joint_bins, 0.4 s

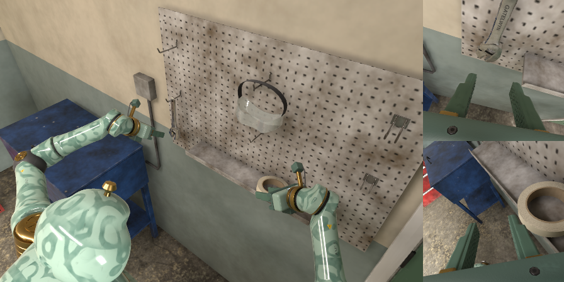R joints 74 32 -47 83 -108 88 -48, 569 -81 1216, 18 79 -59, 92 -34 -18, 41. L joints 77 74 -59 107 -137 75 18, 564 407 1212, 75 -2 -66, 4 -100 7, 46. Torso joints 410. Camera -2 -331 1939, 59 48 -65, 63 -78 0

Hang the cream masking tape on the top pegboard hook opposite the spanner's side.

155 104 96 96 88 135 163 95 128 128 128 128 128 128 128 108 128
